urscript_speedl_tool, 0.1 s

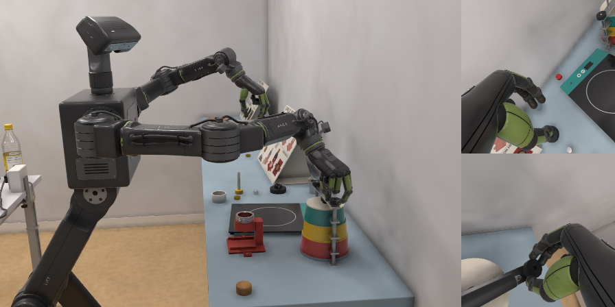R 268 468 1257, 1 100 0, 74 0 -68, 22, tips 13 27 124, 25 65 126, 6 64 125, -10 40 61, -22 40 55. L 73 323 1744, 0 100 1, -96 0 28, 35, tips 15 -22 125, 24 -71 125, 6 -71 125, -10 -41 66, -21 -39 59. Base. Camera 664, -1 26 97, 100 3 0

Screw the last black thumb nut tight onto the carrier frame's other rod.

speedl(in_tool([0.004, 0.005, 0.002, 0.02, -0.07, -1.30]), a=5) # right
rq_move(183) # right
set_thumb([0.001, -0.024, 0.001]) # right
set_index([0.010, 0.023, 0.001]) # right
set_middle([0.000, 0.017, 0.000]) # right
set_ring([0.000, 0.000, 0.000]) # right
set_little([0.000, 0.000, 0.000]) # right
speedl(in_tool([0.000, 0.000, 0.000, 0.00, 0.00, 0.00]), a=5) # left
rq_move(163) # left
set_thumb([0.000, 0.000, 0.000]) # left
set_index([0.000, 0.000, 0.000]) # left
set_middle([0.000, 0.000, 0.000]) # left
set_ring([0.000, 0.000, 0.000]) # left
set_little([0.000, 0.000, 0.000]) # left
set_base([0.000, 0.000, 0.00])
